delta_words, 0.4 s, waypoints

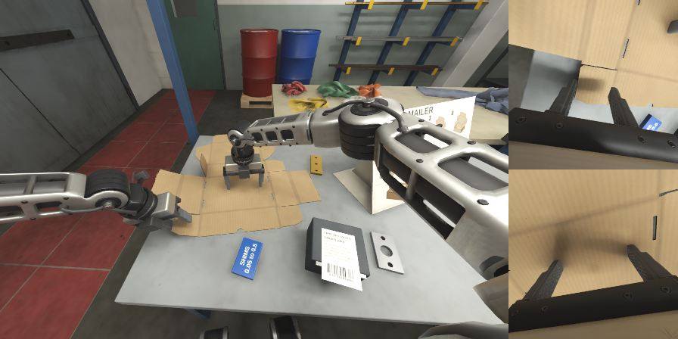R -35 460 402, 0 100 0, 99 0 11, 103. L -215 438 246, 25 94 23, 96 -27 10, 51. Base. Head -8 44. Camera 475, 0 69 72, 100 0 0

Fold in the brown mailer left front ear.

R down 10 near 1 tipaway 0 open 1 L right 8 up 20 away 4 ccw 2 tipright 10 close 1 B500500500 E500500
